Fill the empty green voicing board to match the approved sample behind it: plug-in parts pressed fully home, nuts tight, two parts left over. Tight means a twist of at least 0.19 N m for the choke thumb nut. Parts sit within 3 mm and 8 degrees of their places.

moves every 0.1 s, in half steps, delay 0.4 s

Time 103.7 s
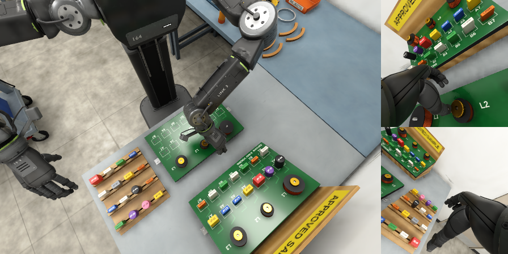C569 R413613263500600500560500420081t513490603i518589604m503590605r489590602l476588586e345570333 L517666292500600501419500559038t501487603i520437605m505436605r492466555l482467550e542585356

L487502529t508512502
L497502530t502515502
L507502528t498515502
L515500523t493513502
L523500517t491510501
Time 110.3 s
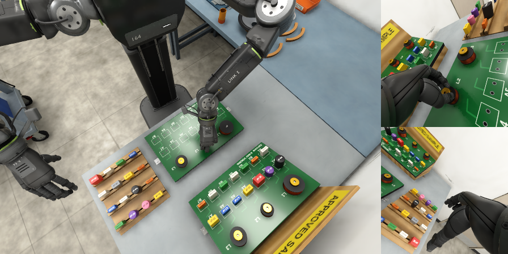C569 R413613262500600500560500420081t513490603i518589604m503590605r489590602l476588586e345569333 L507666296499600500494500600013t517473603i519450604m506444605r491464547l482465543e553581363

L514498501500548498500i499509497m498518493e502486504
L516498499500548500500e490476492
L514500501500548500500t497484492e479464485
L512500501498546500500t495489495i499506498m499515494e477464485
L512498499498542498500t494495498i499504499m499512496e498502498
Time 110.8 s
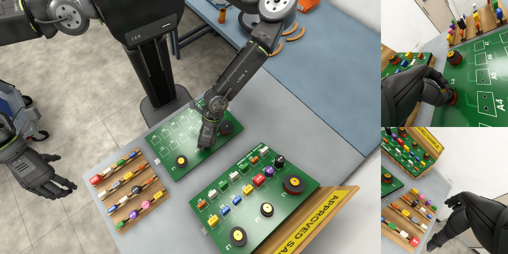C569 R412613262500600500560500420081t513490603i518589604m503590605r489590602l476588586e345569333 L506666297499600501524500597005t517468602i519455602m506445605r491464547l482465543e555580366

L512498501498530498500t493500500i499502500m500509497e510518508
L512498501498518500500t492503501i499501500m500507498e515520511
Lt491505502i500500501m500505498
Lt490507503i500499500r500501501l500500501
Lt490508503m500504498r500501502l500501502
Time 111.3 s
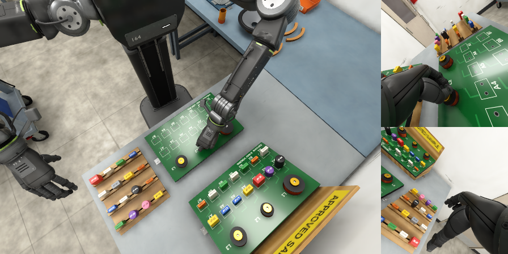C569 R412613262500600500560500420081t513490603i518589604m503590605r489590602l476588586e345570333 L507666297500600500556500583000t523461600i520453604m505447605r491464547l482465543e553575364

Lt489509503m500503499r500501503
Li500499500r500501503l501501503
L502500502500500500500t489510503r500501503
Ll501501502
hold
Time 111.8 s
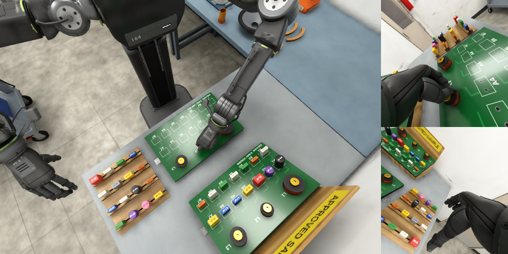C569 R413613262500600500560500420081t513490603i518589604m503590605r489590602l476588586e345570333 L507666297499600499561501579000t524462600i520451605m505447606r491465549l481465544e555577365

L506500504t490508503r500500501l500501501
Ll500500501
Lt492508503
L510500504500494500500t492509503i500499500m500500499r500500501
L514500503502488498500t491514503i500494501m500496500r500500501l500500501e486476491
L514500503502486498500t491518504i500490501m500491500r500500502e486476491
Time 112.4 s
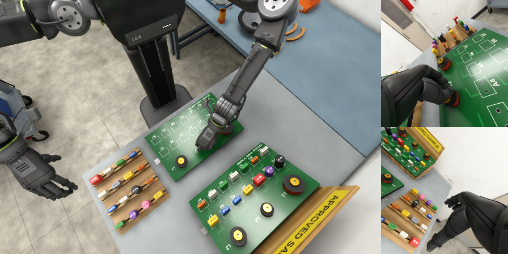C569 R413613262500600500560500420081t513490603i518589604m503590605r489590602l476588586e345570333 L507666296499600499561502579002t523464601i520450605m505449605r491466552l482467547e554577365

L514500503502488498500t491519503i500490500m500491500l500500501e492488494
Lt489522503i500493500l500500501
Lt488523503r500500501e504510502
L504504502502502500500t489513500
L498500504500510500500t497501500l501500501
L496498506500514500500t500495500
